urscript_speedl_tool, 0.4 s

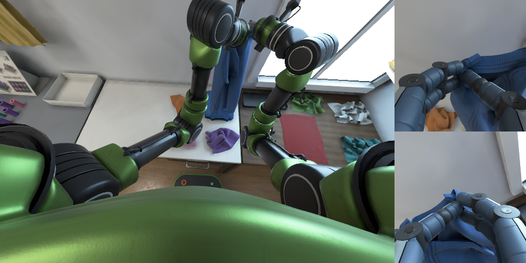R 203 278 499, 4 47 88, 87 42 -26, 0, tips 0 -6 145, 12 4 147, -12 5 145. L 102 279 505, 4 47 88, 96 23 -17, 0, tips 0 9 145, 12 -5 147, -12 -6 146. Base. Head 3 66. Camera 1600, 0 91 41, 100 0 0

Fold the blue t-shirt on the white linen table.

speedl(in_tool([-0.002, -0.005, 0.003, 0.00, 0.00, 0.00]), a=5) # right
rq_move(255) # right
set_thumb([0.000, 0.000, 0.000]) # right
set_index([0.000, 0.000, 0.000]) # right
set_middle([0.000, 0.000, 0.000]) # right
speedl(in_tool([-0.001, -0.005, 0.003, 0.00, 0.00, 0.00]), a=5) # left
rq_move(254) # left
set_thumb([0.000, 0.000, 0.000]) # left
set_index([0.000, 0.000, 0.000]) # left
set_middle([0.000, 0.000, 0.000]) # left
set_base([-0.015, -0.020, -0.045])
set_head([0.00, 0.00])
